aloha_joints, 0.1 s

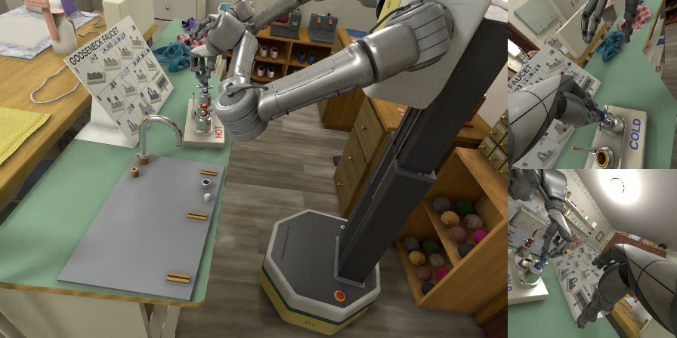R joints 59 66 -87 87 21 31 52, 697 -210 1031, 27 55 -79, 35 70 62, 104, tips 9 -10 133, 25 112 135, 6 113 135, -11 113 131. L joints 53 28 -61 107 30 -76 55, 633 -26 984, 2 -1 -100, -90 45 -2, 0, tips 18 -46 135, 25 -54 135, 7 -54 134, -11 -46 62. Torso joints 814. Base. Camera 266 935 1479, 11 -75 -66, -96 -25 12
[0.918, 0.487, -1.069, 1.870, 0.518, -1.334, 0.953, 0.00, 0.018, -0.046, 0.135, 0.025, -0.054, 0.135, 0.007, -0.054, 0.134, -0.011, -0.046, 0.062, 1.026, 1.145, -1.521, 1.512, 0.369, 0.546, 0.904, 1.00, 0.009, -0.010, 0.133, 0.025, 0.112, 0.135, 0.006, 0.113, 0.135, -0.011, 0.113, 0.131, 0.814, 0.000, 0.000, 0.000]

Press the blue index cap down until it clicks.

[0.903, 0.480, -1.087, 1.848, 0.511, -1.323, 0.948, 0.00, 0.019, -0.058, 0.130, 0.025, -0.049, 0.133, 0.007, -0.052, 0.133, -0.011, -0.046, 0.061, 1.031, 1.143, -1.524, 1.507, 0.369, 0.549, 0.909, 1.00, 0.009, -0.010, 0.133, 0.025, 0.112, 0.135, 0.007, 0.113, 0.135, -0.011, 0.113, 0.131, 0.813, 0.000, 0.000, 0.000]
